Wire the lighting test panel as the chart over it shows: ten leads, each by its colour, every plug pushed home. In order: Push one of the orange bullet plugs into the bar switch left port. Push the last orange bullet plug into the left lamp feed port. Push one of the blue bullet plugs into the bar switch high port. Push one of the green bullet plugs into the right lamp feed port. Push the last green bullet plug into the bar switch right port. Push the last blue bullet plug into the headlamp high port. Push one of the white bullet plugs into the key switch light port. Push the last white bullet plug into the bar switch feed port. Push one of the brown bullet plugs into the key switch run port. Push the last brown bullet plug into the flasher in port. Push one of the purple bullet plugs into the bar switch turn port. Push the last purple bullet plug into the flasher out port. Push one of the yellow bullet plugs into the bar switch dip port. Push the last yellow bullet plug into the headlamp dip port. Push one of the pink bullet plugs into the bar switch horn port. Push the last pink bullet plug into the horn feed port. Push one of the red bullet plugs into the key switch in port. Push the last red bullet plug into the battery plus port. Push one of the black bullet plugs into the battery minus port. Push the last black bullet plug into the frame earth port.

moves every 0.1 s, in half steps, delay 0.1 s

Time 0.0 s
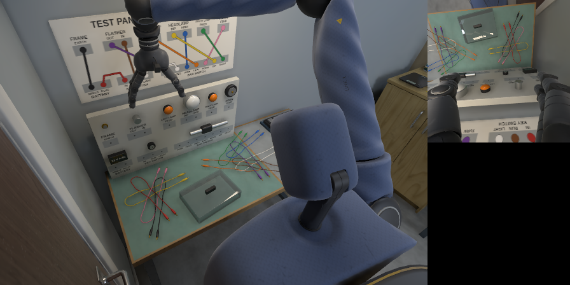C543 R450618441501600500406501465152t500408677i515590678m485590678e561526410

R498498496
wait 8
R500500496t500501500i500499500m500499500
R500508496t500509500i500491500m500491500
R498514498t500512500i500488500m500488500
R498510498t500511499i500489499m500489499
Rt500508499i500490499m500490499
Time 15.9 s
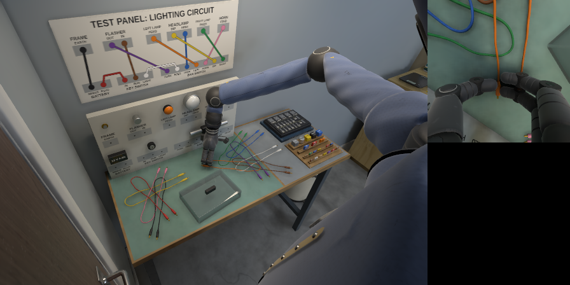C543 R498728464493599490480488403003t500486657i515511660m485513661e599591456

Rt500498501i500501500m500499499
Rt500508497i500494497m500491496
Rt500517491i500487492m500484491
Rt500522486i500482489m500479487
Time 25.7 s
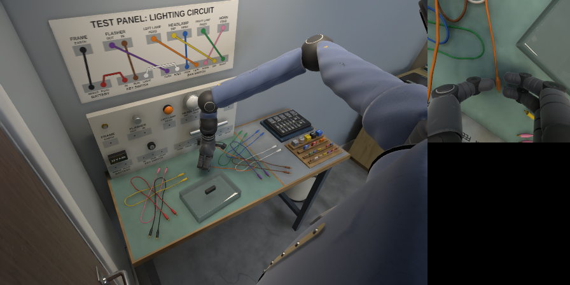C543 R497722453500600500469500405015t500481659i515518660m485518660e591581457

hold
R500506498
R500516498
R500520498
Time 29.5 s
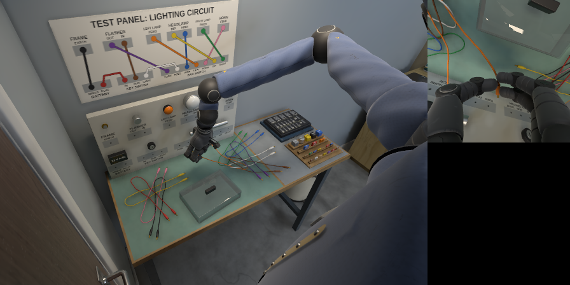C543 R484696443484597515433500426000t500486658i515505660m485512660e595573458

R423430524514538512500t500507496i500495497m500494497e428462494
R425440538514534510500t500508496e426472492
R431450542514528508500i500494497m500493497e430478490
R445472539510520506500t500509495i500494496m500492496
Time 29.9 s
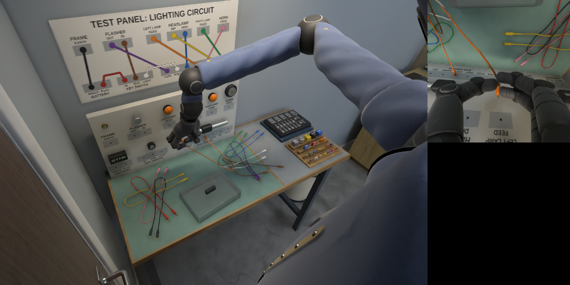C543 R467681449481593532413500450000t500487659i515504660m485512660e580566456

R463492535506512502500i500493496
R479502527m500491496
R488506516t500510494
Ri500492495m500491495
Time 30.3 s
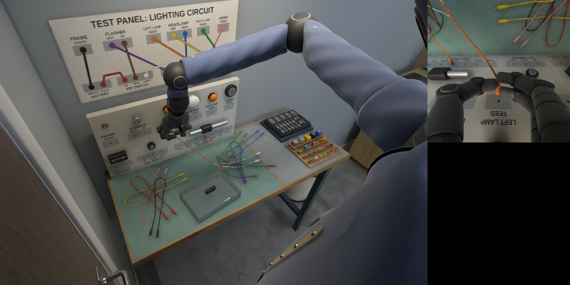C543 R458678457483591538409500459000t500487659i515504660m485511660e571565455

R498498498502500502500t500511493m500490495
Rt500512493i500491495
hold
Rt500513492i500491494m500489494
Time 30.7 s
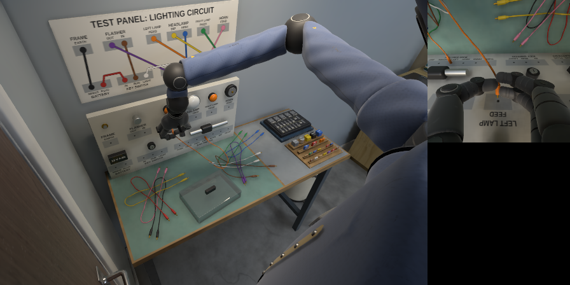C543 R458678458483591539409500459000t500487659i515504660m485511660e570565455

Ri500490494
hold
R498496498m500489494
R494492506
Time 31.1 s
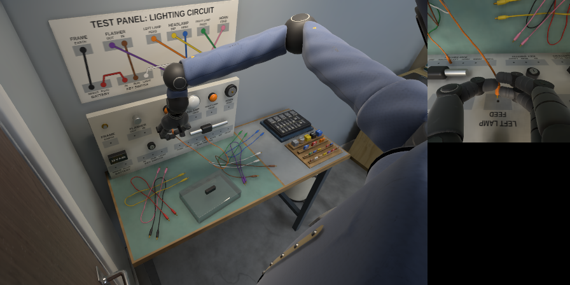C543 R458679459483591539409500459000t500487659i515504660m485511660e570565455

R492490510
R494494508
R494500506
R496500504
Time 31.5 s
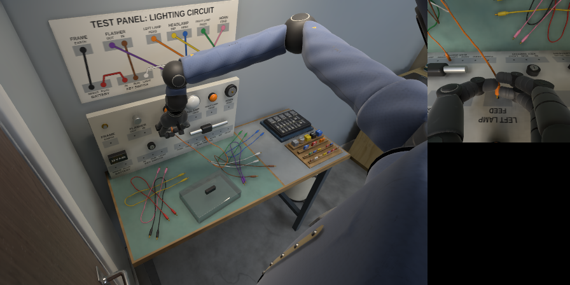C543 R456678461483591539409500459000t500487659i515504660m485511660e570565455

R496500504
R496498506t500515490i500488492m500487493
R496498506t500517488i500486491m500485492
Rt500518488
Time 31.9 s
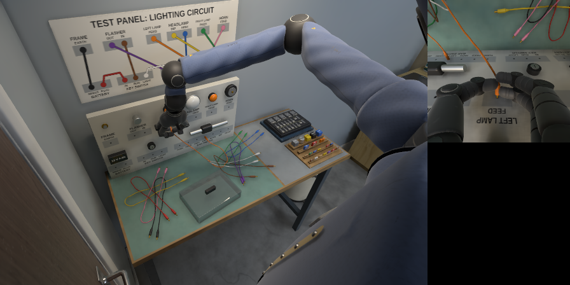C543 R455678462483591539409500459000t500487659i515504661m485511660e570566455

Ri500486490
Rt500519487i500485490m500484491
Ri500485489
Rt500520486m500483491
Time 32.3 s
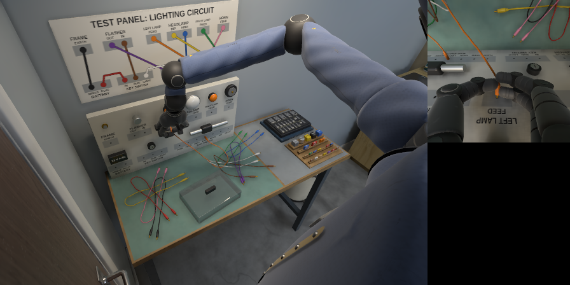C543 R455678462482590539409500459000t500487659i515503661m485511660e570566455

R500494504502500500500i500484489
R500490502506500502500m500483490
R500486502508500504500t500521485i500483488m500482490
R500480502510500506500
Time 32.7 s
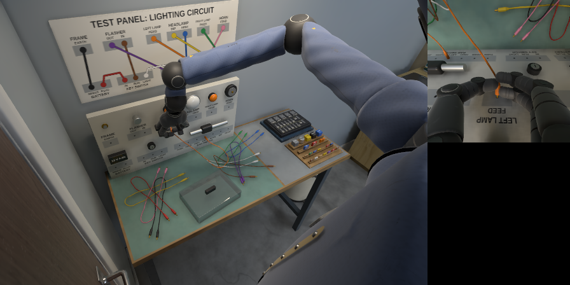C543 R455678462482589541409500459000t500488659i515503661m485511660e570566455

R498476504512502506500t500522484m500481488e502490500
R494476506512504506500i500482488m500479487e494486498
R488478510508506504500t500523483i500482488e488496498
R486486512504506502500t500524482i500482487m500478486e486502498
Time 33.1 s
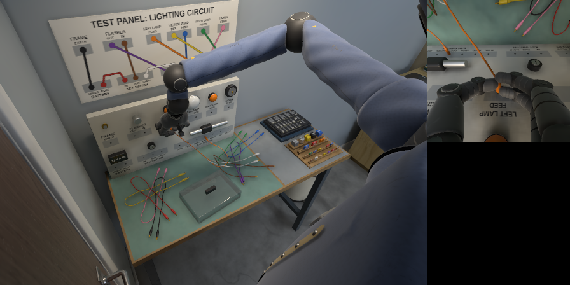C543 R456676462479585548409500460000t500487660i515503660m485512662e570564455

R484492516502508500500t500525481e484502496
R482494516500508500500m500486491e482504496
Rt500525481m500490494e490504498
Ri500481488
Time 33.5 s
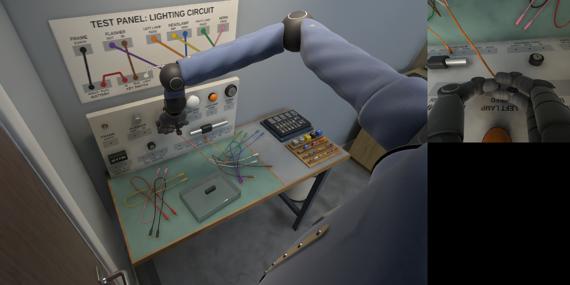C543 R455674464482585549406501465000t500488660i515502659m485499655e566563454

Rt500526480i500481487m500490493
hold
hold
R490496506t500527479i500480487
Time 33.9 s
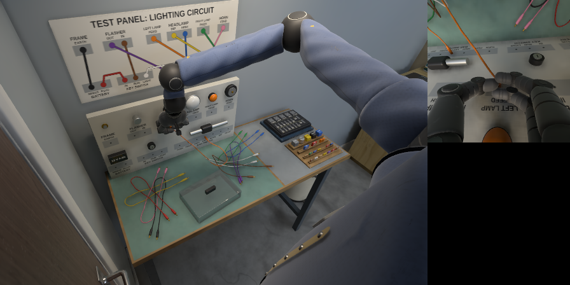C543 R455674464482585549406501465000t500488660i515502659m485498655e566564454

R498496498i500481487
R500496496t500521484i500487491m500496496
R500496496t500506493i500502497m500508501
Rt500494499i500513501m500518504
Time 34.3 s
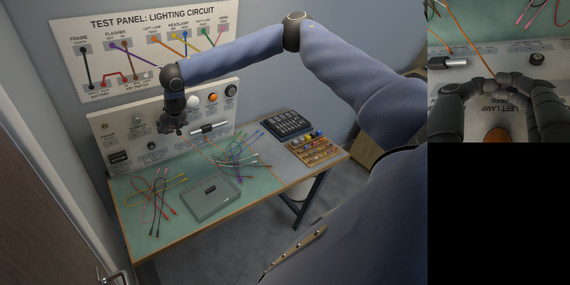C543 R455674464482585550406500465000t500488660i515503659m485499656e567564454

Rt500492500i500515502m500518505
Rt500491501i500515503
Rt500496500i500507501
R500496496i500501500
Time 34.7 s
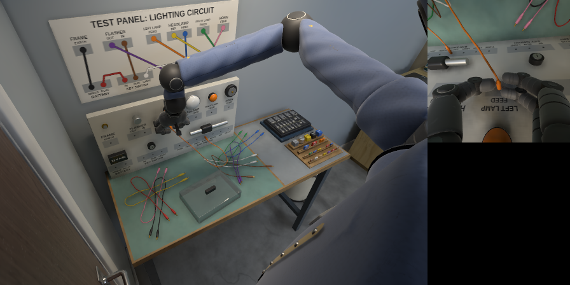C543 R455674464482585550406500465013t500481659i515517660m485516660e567564454

R500496496t500501500
R500492492e498486498
R504486488i500499500e494472496
R511476476496500498500e498460496
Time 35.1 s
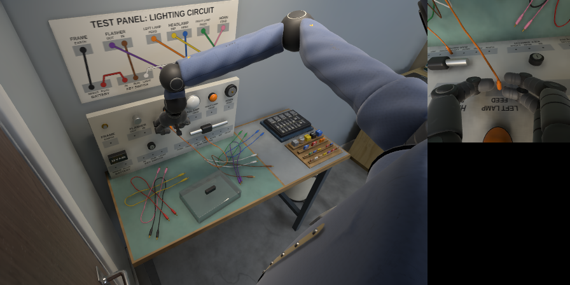C543 R455674463481585550406500465015t500481659i515518660m485518660e567562454

R523468465492500496500e506446496
R549468465486502494500e532438499
R575478468476504491500e560462506
R593490472468508489500e580488512
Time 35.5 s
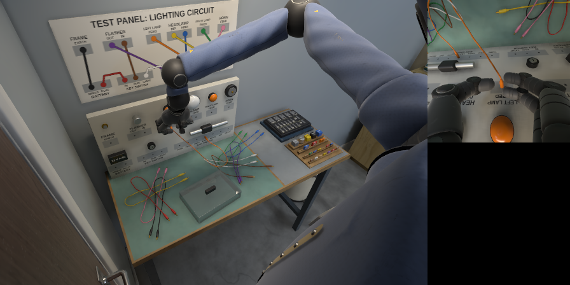C543 R464668457484589543406500466015t500481659i515518660m485518660e573548453

R605504473462516487500e588504514
R607516467456524487500e580492508
R603522461454528489500e580498506
R600524479462530495500e598524507
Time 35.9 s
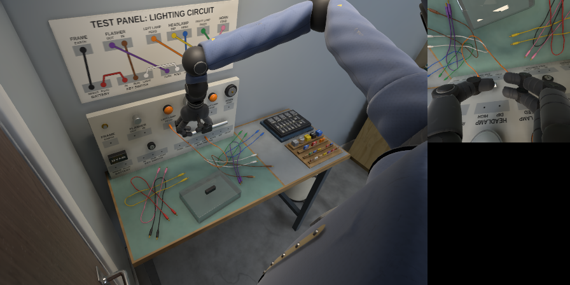C543 R484670450494598520403499477015t500481659i515518660m485518660e587546455

R602528509474532499500e610536505
R605530537488532502500e614534499
R603532555498532504500e616538495
R598530562500532504500
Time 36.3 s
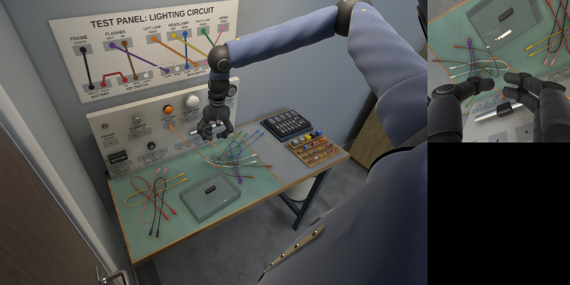C543 R507676451497600502400497501014t500481659i515518660m485518660e610551455

R596530562502532504500
R596532560504532504500
R598532560506532506500
R600532559506530506500
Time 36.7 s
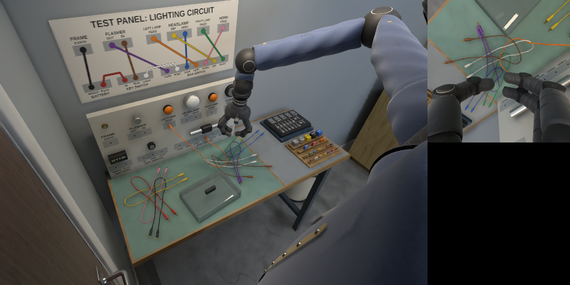C543 R531685467494600505404493528014t500481659i515518660m485518660e640561450

R600530557504530504500e587526470
R593536534502532504500e575524470
R580544506502532506500e573528468
R558552497498532508500
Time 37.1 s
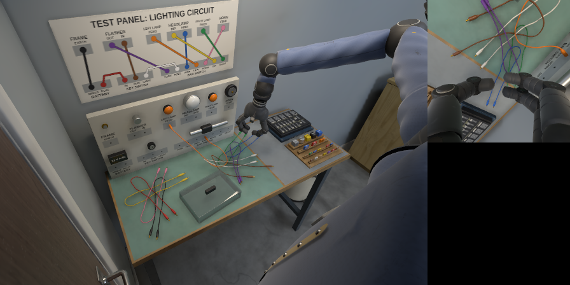C543 R553693477492599508414489550014t500481659i515518660m485518660e659567443

R532556501496534510500
R501554534496532510500
R474550571496526510500
R456540593496520508500e437518530
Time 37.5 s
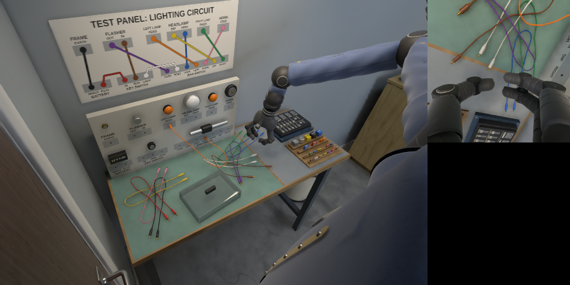C543 R557706483487599508430485570014t500481659i515518660m485518660e659573443

R451528603498516506500e425512532
R447522603500514506500e419518532
R448522597500514506500e419524528
R460524579500510504500
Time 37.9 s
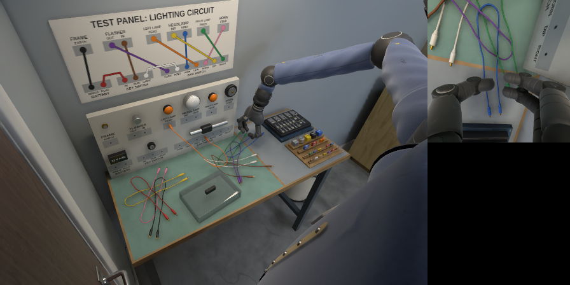C543 R547714506483598507440484579014t500481659i515518660m485518660e641577450

R469526557502508504500
R483526530
R492518510
R496510506
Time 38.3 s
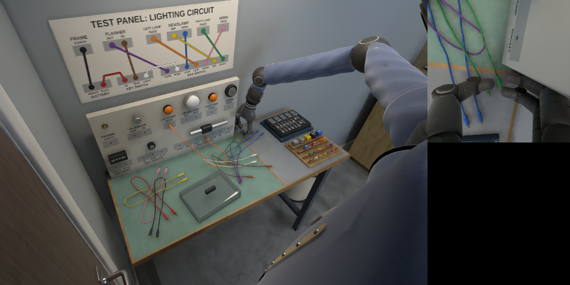C543 R542720516481598510445481582013t500481659i515518660m485514659e636581452

Rm500505501
hold
Rm500506501
hold
